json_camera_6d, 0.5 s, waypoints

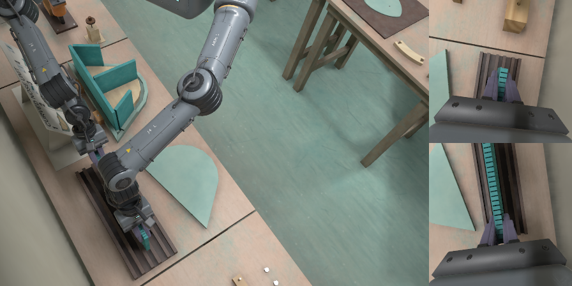R -370 61 1235, 14 74 66, -81 47 -35, 16. L -213 272 1136, 13 75 65, -82 45 -35, 16. Base. Camera 1295, 10 -48 -87
{"right": {"position": [-0.370, 0.061, 1.235], "rotation": [0.569, 0.484, -0.665, -0.811, 0.465, -0.355], "gripper": 0.016}, "left": {"position": [-0.213, 0.272, 1.136], "rotation": [0.551, 0.491, -0.675, -0.824, 0.448, -0.346], "gripper": 0.016}, "base": [0.000, 0.000, 0.000]}

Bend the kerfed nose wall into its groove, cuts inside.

{"right": {"position": [-0.350, -0.015, 1.185], "rotation": [0.852, 0.202, -0.483, -0.447, 0.762, -0.468], "gripper": 0.000}, "left": {"position": [-0.215, 0.184, 1.091], "rotation": [0.070, 0.608, -0.791, -0.994, -0.027, -0.109], "gripper": 0.000}, "base": [0.000, 0.000, 0.000]}
